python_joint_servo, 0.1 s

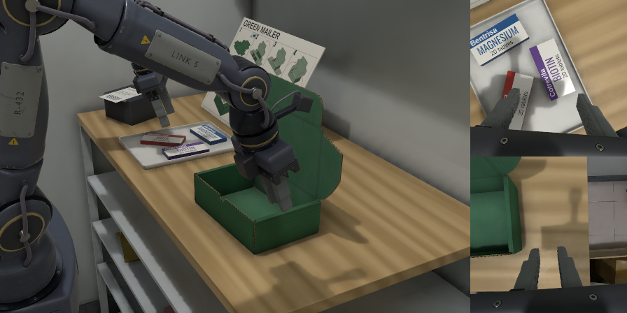R joints -15 11 -24 107 -16 40 -5, 473 -292 951, 34 2 -94, 7 -100 0, 22. L joints 11 20 4 103 -18 40 -28, 498 273 905, 28 -12 -95, -49 -87 -3, 74. Torso joints 447. Base. Camera 17 -1002 1411, 42 80 -42, 89 -46 0
right.servo_j([-0.266, 0.198, -0.420, 1.876, -0.277, 0.705, -0.083])
right.gripper.move(0.022)
left.servo_j([0.198, 0.351, 0.073, 1.801, -0.311, 0.695, -0.492])
left.gripper.move(0.074)
torso.move(0.447)
base.move(0.000, 0.000, 0.000)

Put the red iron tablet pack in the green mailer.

right.servo_j([-0.267, 0.199, -0.420, 1.876, -0.278, 0.704, -0.081])
left.servo_j([0.317, 0.375, 0.094, 1.688, -0.268, 0.840, -0.732])
